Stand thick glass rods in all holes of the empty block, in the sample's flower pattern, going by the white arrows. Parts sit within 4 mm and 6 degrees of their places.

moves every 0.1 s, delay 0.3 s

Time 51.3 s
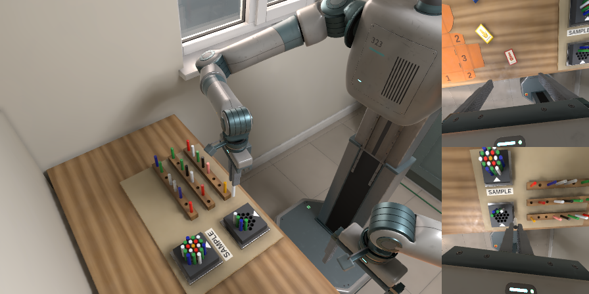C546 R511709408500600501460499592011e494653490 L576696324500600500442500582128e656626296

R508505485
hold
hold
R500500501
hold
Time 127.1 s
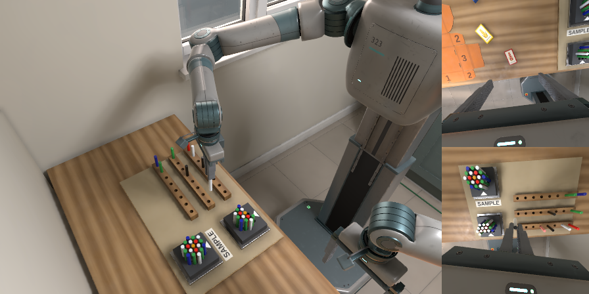C546 R493709415500600501461499592011e489638499 L576695324500600500442500582128e656626296

R549501473
R537503480
R525505487
R514505494
R507503498
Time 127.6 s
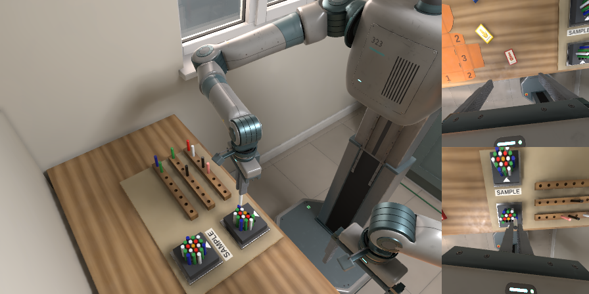C546 R517709400500600501461499592011e492643481 L576696324500600500442500582128e656626296

hold
R501500501
hold
hold
hold
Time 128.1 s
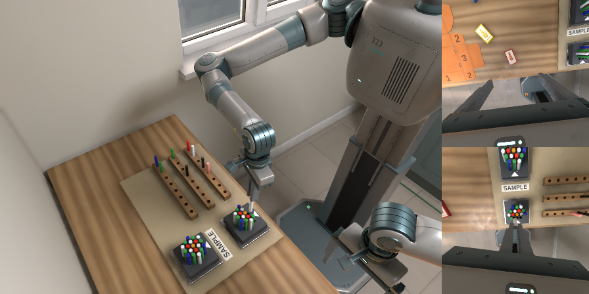C546 R524711396500600501461499592011e494645475 L576696324500600500442500582128e656626296

hold
hold
R500499502
R500499503
hold
hold
R500499502
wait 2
R500507501e500501500
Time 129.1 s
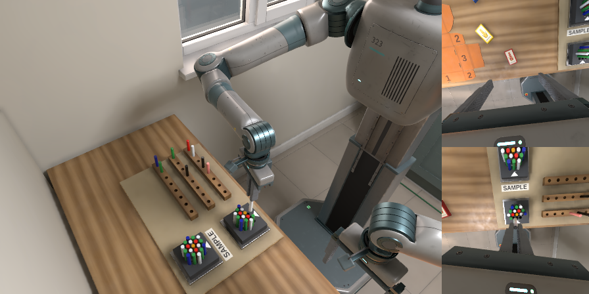C546 R524711397500600501461499592011e494645476 L576696324500600500442500582128e656626296

R500516501
R499530501
R500538501
R500539502
R500533502
R500525501
